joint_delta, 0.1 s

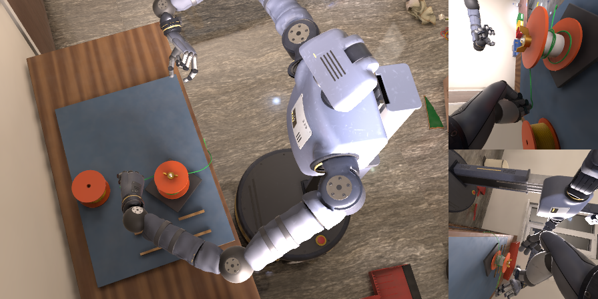R joints 64 77 -75 93 -28 83 15, 437 -287 1010, 40 75 -53, -86 51 8, 37, tips 15 21 124, 24 72 126, 6 73 126, -10 40 66, -22 39 60. L joints 68 25 -79 63 -58 46 62, 659 18 905, 55 -37 -75, 47 88 -9, 0, tips 17 -47 124, 25 -51 126, 7 -47 126, -10 -43 56, -22 -41 51. Torso joints 713. Base. Camera 429 506 2355, -7 -36 -93, -99 15 1

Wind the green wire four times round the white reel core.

R500500500500499500501499t500500500i500500500m500500499r500500500l500500500 L460565540547525508421500t501480491i496512495m498511494r500500500l501500500 B500500500
